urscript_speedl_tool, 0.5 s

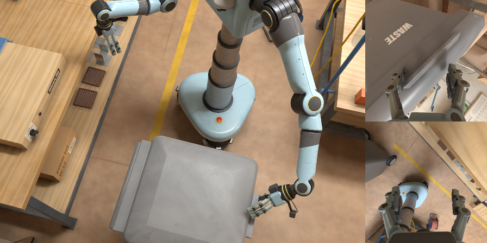R -332 1430 1026, 0 100 0, -52 0 86, 104. L 290 1517 286, -77 59 -23, -35 -70 -62, 92. Camera 2370, 0 92 40, 100 0 0

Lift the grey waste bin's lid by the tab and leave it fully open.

speedl(in_tool([-0.002, 0.002, 0.000, 0.00, 0.00, 0.00]), a=5) # right
rq_move(0) # right
speedl(in_tool([-0.068, 0.084, -0.055, 0.29, -0.21, 0.42]), a=5) # left
rq_move(89) # left
